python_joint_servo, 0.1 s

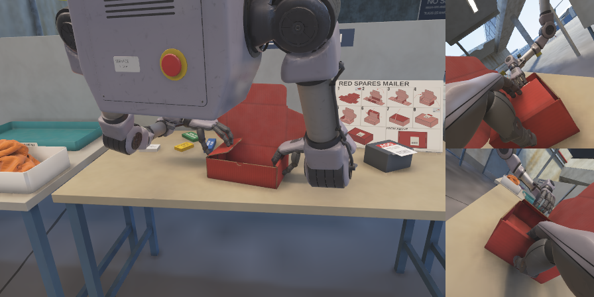R joints 18 8 67 -123 86 86, 478 -107 34, 2 21 -98, 5 98 21, 4, tips 17 45 121, 22 63 125, 5 64 125, -12 66 121, -33 71 109. L joints 20 14 64 -103 92 83, 483 140 97, 1 -46 -89, -2 89 -46, 82, tips 15 1 125, 25 -94 125, 5 -99 125, -15 -94 122, -38 -93 107. Torso joints 505. Base. Camera -513 -313 520, 85 37 -37, 38 -92 -4
right.servo_j([0.310, 0.138, 1.168, -2.145, 1.509, 1.496])
right.gripper.move(0.004)
right.move_thumb(0.017, 0.045, 0.121)
right.move_index(0.022, 0.063, 0.125)
right.move_middle(0.005, 0.064, 0.125)
right.move_ring(-0.012, 0.066, 0.121)
right.move_little(-0.033, 0.071, 0.109)
left.servo_j([0.349, 0.252, 1.115, -1.789, 1.607, 1.453])
left.gripper.move(0.082)
left.move_thumb(0.015, 0.001, 0.125)
left.move_index(0.025, -0.094, 0.125)
left.move_middle(0.005, -0.099, 0.125)
left.move_ring(-0.015, -0.094, 0.122)
left.move_little(-0.038, -0.093, 0.107)
torso.move(0.505)
base.move(0.000, 0.000, 0.000)

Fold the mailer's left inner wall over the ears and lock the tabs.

right.servo_j([0.304, 0.135, 1.162, -2.150, 1.501, 1.495])
right.gripper.move(0.000)
right.move_thumb(0.019, 0.057, 0.116)
right.move_index(0.021, 0.053, 0.122)
right.move_middle(0.005, 0.059, 0.124)
right.move_ring(-0.013, 0.063, 0.121)
right.move_little(-0.034, 0.071, 0.109)
left.servo_j([0.342, 0.237, 1.135, -1.844, 1.596, 1.464])
left.gripper.move(0.075)
left.move_thumb(0.015, -0.002, 0.125)
left.move_index(0.025, -0.090, 0.125)
left.move_middle(0.005, -0.093, 0.125)
left.move_ring(-0.015, -0.090, 0.122)
left.move_little(-0.037, -0.090, 0.108)
